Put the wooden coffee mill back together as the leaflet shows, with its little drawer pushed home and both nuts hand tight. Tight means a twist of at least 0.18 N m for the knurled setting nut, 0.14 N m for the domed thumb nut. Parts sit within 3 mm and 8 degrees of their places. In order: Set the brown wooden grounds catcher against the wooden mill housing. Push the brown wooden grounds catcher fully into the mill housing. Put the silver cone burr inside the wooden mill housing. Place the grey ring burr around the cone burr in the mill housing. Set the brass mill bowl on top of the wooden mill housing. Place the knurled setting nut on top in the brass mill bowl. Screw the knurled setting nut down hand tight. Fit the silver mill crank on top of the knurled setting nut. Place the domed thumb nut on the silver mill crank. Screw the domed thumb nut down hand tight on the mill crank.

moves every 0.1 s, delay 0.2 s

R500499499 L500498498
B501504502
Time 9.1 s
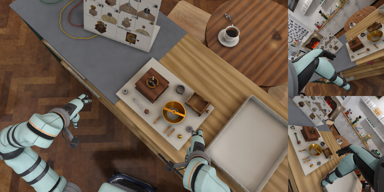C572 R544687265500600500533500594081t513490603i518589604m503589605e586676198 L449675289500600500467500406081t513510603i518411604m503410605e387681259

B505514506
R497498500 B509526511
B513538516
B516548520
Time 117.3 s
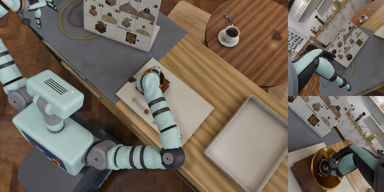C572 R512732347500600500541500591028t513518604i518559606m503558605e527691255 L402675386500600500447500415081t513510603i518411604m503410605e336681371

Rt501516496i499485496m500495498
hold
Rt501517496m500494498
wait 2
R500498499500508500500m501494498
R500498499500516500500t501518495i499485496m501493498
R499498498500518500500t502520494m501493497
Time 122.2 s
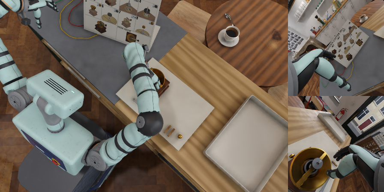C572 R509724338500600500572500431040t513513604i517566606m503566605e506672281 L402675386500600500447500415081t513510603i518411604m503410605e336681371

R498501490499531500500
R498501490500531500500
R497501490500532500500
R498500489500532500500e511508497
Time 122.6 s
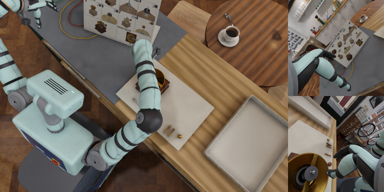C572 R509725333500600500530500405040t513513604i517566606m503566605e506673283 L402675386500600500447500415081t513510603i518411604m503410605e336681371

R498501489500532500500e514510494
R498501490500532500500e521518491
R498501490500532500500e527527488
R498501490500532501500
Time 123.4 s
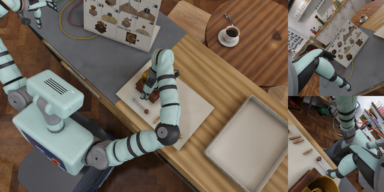C572 R507727325500600500437500423040t513513604i517566606m503566605e524689274 L402675386500600500447500415081t513510603i518411604m503410605e335681371

R497500490500532501500
R497501490500532500500
R497501490500532500500
R496500490501532501500
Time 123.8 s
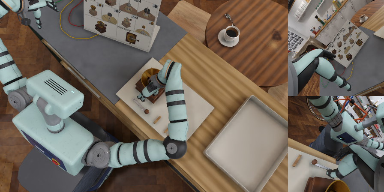C572 R506727321500600500407500463040t513513604i517566606m503566605e531699262 L402675386500600500447500415081t513510603i518411604m503410605e335681371

R496500490501532501500
R497501491500533500500
R497501491500533500500
R497503491500532500500
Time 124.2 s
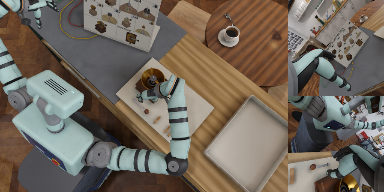C572 R505728317500600500401500511040t513513604i517566606m503566605e532702247 L402675386500600500447500415081t513510603i518411604m503410605e335681371

R498507492500531500500
R498517492500526501500
R498528493501519501500
R498531496500510500500
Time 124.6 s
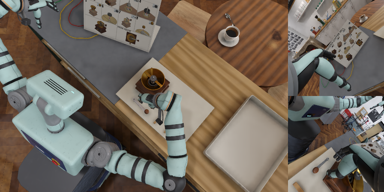C572 R505730314501600499415501553040t513513604i517566606m503566605e529704232 L402675386500600500447500415081t513510603i518411604m503410605e336681371

R498528498
R499518499
R499507499
R499501499
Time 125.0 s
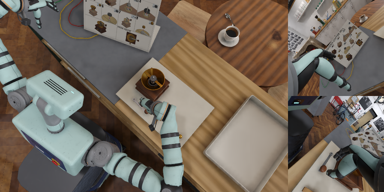C572 R504744312500600499430500571040t513513604i517566606m503566605e527706225 L402675386500600500447500415081t513510603i518411604m503410605e336681371

hold
hold
hold
R500507500501500500500t500502500i500498500m500498500
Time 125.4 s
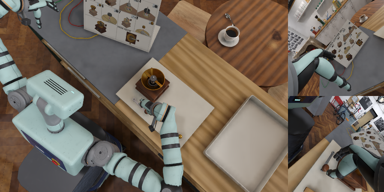C572 R504746312500600499430500571040t513513604i517566606m503566605e527707224 L402675386500600500447500415081t513510603i518411604m503410605e336681371

R500516500t500505500i500496500
R499519499t500502500i500498500
R499517499t500506500i500496499m500498500
R499513499t500499500i500501500m500499500
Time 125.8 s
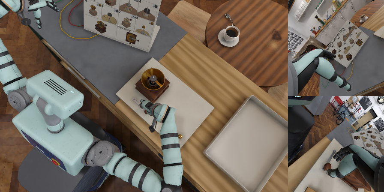C572 R504751312500600500430500571036t513516604i517563606m503564605e527707224 L402675386500600500447500415081t513510603i518411604m503410605e336681371

R499510499i500501500
R499505499m500501500
hold
hold
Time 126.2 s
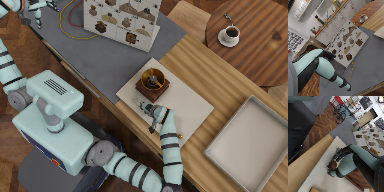C572 R504757312500600500430500571035t513516604i517563605m503563605e527707224 L402675386500600500447500415081t513510603i518411604m503410605e336681371

hold
Rt500505500i500495500m500495500
hold
Ri500495500m500495500
Rt500504500i500494500m500495500
Ri500495500m500495500
